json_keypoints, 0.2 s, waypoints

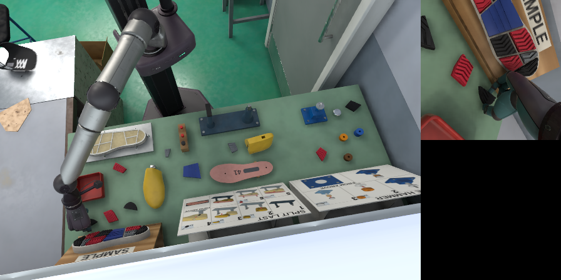R 498 -620 866, -6 -30 -95, 98 -18 0, 17, tips 15 24 124, 16 68 125, 6 44 68, -10 40 60, -21 40 55. Base. Camera 878 -188 1999, -32 15 -93, 56 83 -6
{"arm": {"points": [504.7, -583.6, 979.8, 479.9, -616.3, 865.6, 516.4, -622.9, 865.6], "thumb": [14.9, 23.7, 123.9], "index": [15.6, 67.7, 124.9], "middle": [6.1, 43.8, 67.8], "ring": [-9.9, 39.9, 60.3], "little": [-21.2, 39.7, 54.8]}, "base": [0.0, 0.0, 0.000]}

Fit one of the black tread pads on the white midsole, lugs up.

{"arm": {"points": [493.7, -575.2, 1006.2, 471.6, -613.2, 893.3, 505.6, -617.8, 893.4], "thumb": [15.1, 24.3, 124.5], "index": [15.5, 64.9, 124.5], "middle": [6.1, 43.8, 66.5], "ring": [-9.9, 41.0, 59.1], "little": [-21.2, 40.7, 52.8]}, "base": [0.2, -0.1, 0.000]}
